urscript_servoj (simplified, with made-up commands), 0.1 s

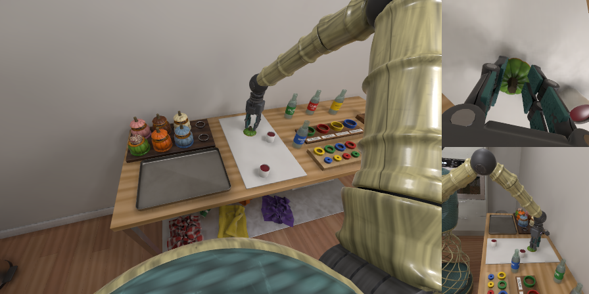R joints 132 29 11 93 -40 -46 63, 787 -394 50, 0 1 -100, -73 -68 0, 34. Torso joints 649. Base. Head -16 45. Camera 128 -24 620, 67 -20 -71, -28 -96 0
servoj([2.3086, 0.5125, 0.1892, 1.6312, -0.6939, -0.7976, 1.0909])
rq_move(178)
set_torso([0.649])
set_base([0.000, 0.000, 0.0000])
set_head([-0.2849, 0.7906])

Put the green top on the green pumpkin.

servoj([2.2986, 0.5192, 0.1960, 1.6317, -0.7090, -0.7912, 1.1009])
set_base([0.000, 0.000, -0.0004])
